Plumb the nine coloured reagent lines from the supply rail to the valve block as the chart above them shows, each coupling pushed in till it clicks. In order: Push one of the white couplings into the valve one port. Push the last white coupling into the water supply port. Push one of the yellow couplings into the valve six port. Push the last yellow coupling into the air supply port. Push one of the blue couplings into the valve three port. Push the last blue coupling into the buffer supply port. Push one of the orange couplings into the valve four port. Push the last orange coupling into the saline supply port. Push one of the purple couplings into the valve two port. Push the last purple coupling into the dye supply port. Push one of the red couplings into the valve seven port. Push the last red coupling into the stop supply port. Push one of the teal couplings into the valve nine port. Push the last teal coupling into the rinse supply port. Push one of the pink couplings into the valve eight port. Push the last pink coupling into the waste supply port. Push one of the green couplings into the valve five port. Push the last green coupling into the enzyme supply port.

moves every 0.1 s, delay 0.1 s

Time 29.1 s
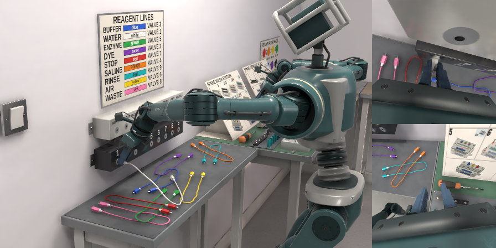C516 R574623771443582506511500599031e680579756 L447641634452585523542500591012e511576558

hold
L500500500500500500512
hold
hold
hold
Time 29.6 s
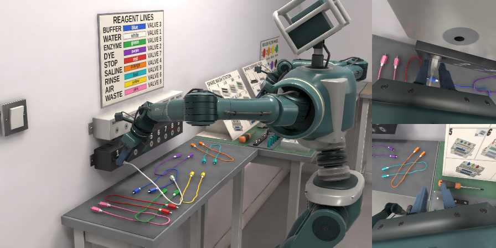C516 R574623771443582506511500599031e680579756 L447641634452585523542500591024e511576558

L501499499
L504496498
L507493497
L511489495
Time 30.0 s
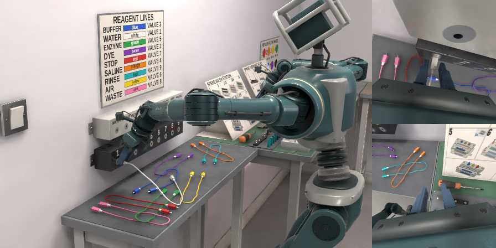C516 R574623771443582506511500599031e680579756 L448640633452585522542500591024e511576557

L515486494500501500500
L521485494500503500500
L527487498500506500500
L532491507500511500500
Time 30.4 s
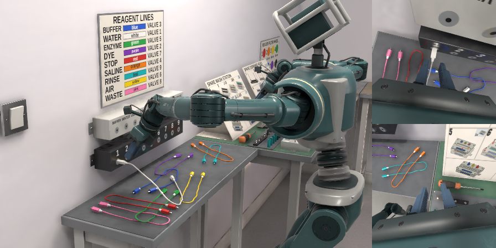C516 R574623771443582506511500599031e680579756 L456634631452584524545500589024e515575551

L534497517500516500500
L534504528500521500500e499498501
L535511535500525500500e494497508
L535515538501526500500e490501515
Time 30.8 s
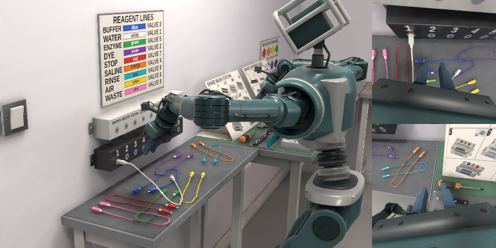C516 R574623771443582506511500599031e680579756 L471634640460584536568500573024e517575548

L534520538501526500500e488503517
L532524535501525500500e487505520
L528526530500521500500e487507521
L520526522500516500500e489507519
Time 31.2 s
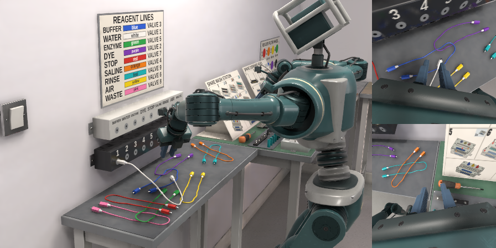C516 R574623771443582506511500599031e680579756 L486643656477584549591500542024e512576556

L513524514501511500500
L507519507501505500500
L503512502500502500500
L501506501
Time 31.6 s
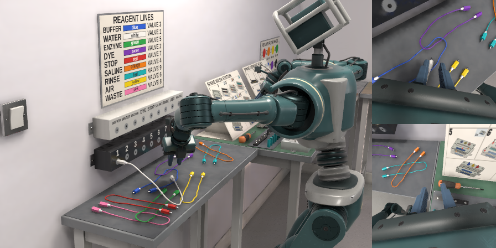C516 R574623771443582506511500599031e680579756 L491653662484584552596500529024e508579562

hold
hold
L499500499
L498504499500499500500
L497510500
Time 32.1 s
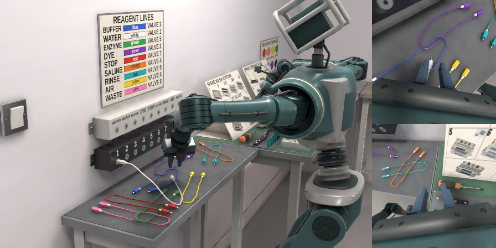C516 R574623771443582506511500599031e680579756 L491654662485584552596500529024e508580563

L496517501
L494521500500499500500
L496520499
L498517500
